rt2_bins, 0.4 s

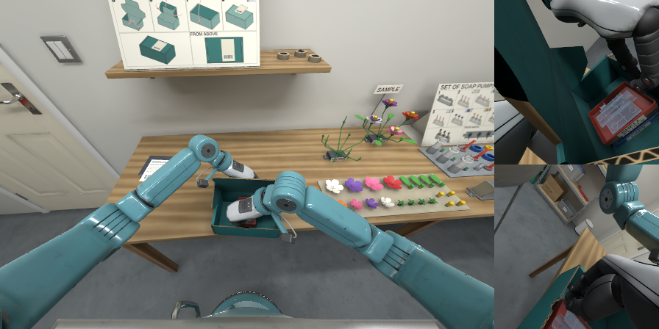R 356 17 94, 17 0 -98, 2 100 0, 0, tips 14 42 123, 22 51 126, 4 50 125. L 480 15 85, 5 0 -100, -2 100 0, 50, tips 15 -14 124, 20 -79 125, 4 -79 125. Base. Head 0 48. Camera 146 1 586, 67 0 -74, 0 -100 0

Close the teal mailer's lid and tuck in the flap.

0 135 128 107 128 128 128 255 128 128 128 128 128 128 128 128 128 128 128 128 128 128 128 123 128 128 128 128 128 128 128 128 128 128 128 128 128 128
